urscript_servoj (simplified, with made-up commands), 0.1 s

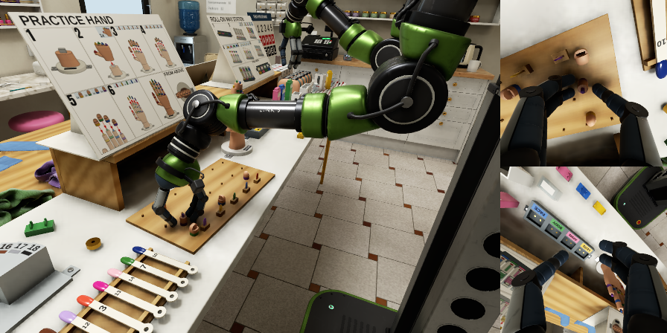R joints 17 5 119 -17 -87 -159, 494 -378 272, 0 -1 -100, -73 68 0, 45, tips 0 -31 146, 12 31 147, -12 31 147. L joints 3 2 81 -37 -64 -112, 503 300 28, 0 0 -100, 51 86 0, 25, tips 0 22 145, 12 -21 147, -12 -20 147. Torso joints 814. Base. Camera 171 727 433, 34 -82 -46, -92 -40 4
right: servoj([0.2895, 0.0885, 2.0745, -0.2928, -1.5182, -2.7696])
right: rq_move(164)
right: set_thumb([0.000, -0.031, 0.146])
right: set_index([0.012, 0.031, 0.147])
right: set_middle([-0.012, 0.031, 0.147])
left: servoj([0.0481, 0.0382, 1.4052, -0.6428, -1.1096, -1.9568])
left: rq_move(205)
left: set_thumb([0.000, 0.022, 0.145])
left: set_index([0.012, -0.021, 0.147])
left: set_middle([-0.012, -0.020, 0.147])
set_torso([0.814])
set_base([0.000, 0.000, 0.0000])

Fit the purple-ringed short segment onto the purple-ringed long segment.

right: set_index([0.012, 0.030, 0.147])
right: set_middle([-0.012, 0.030, 0.147])
left: servoj([0.0480, 0.0385, 1.4029, -0.6436, -1.1080, -1.9548])
left: rq_move(221)
left: set_thumb([0.000, 0.018, 0.145])
left: set_index([0.012, -0.015, 0.147])
left: set_middle([-0.012, -0.016, 0.147])
